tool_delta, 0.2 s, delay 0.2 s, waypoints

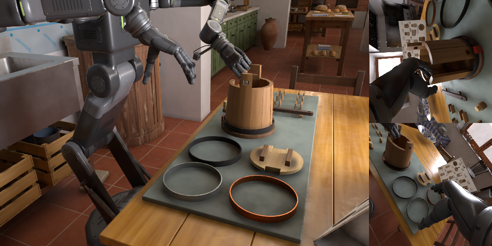R -48 222 779, 0 100 1, 100 0 9, 96, tips 15 -12 123, 21 106 124, 4 106 125, -13 107 122, -28 104 102. L 226 327 1146, 67 74 12, -10 -7 99, 30, tips 15 -24 124, 24 -69 125, 6 -69 125, -10 -40 65, -21 -39 60. Base. Camera 1315, -1 41 91, 100 2 0

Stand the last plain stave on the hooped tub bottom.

R500500500500500501500 L479540461490508486499t500499500i500500500m500500500r500500501l500500500 B500499500
